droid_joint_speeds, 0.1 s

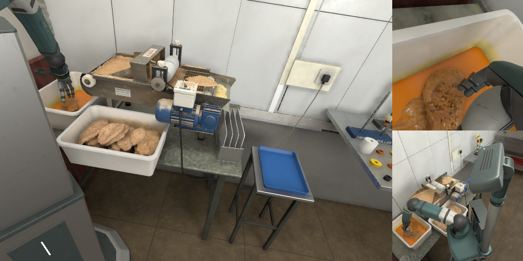R joints 35 72 81 7 -2, 540 -322 836, -25 15 -96, 80 -52 -29, 96, tips 15 -8 124, 20 103 125, 3 104 125. Torso joints 815. Base. Camera -606 -54 1465, 52 -61 -60, -70 -71 12

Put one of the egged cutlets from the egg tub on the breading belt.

[0.07, -0.16, 0.36, -0.21, -0.38, 0.01, 0.000, 0.000, 0.000, 0.006, -0.011, 0.010, 0.000, 0.000, 0.000, 0.000, 0.000, 0.000, 0.00]
